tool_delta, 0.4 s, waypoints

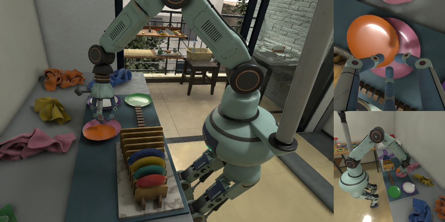R -217 491 685, 2 96 -29, -4 29 95, 24, tips 0 -20 147, 17 10 147, -17 10 147. Base. Camera 548, 5 53 85, 100 -9 0

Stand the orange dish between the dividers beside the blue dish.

R501443502446500500501t500500500i501500500m500500500 B500500500
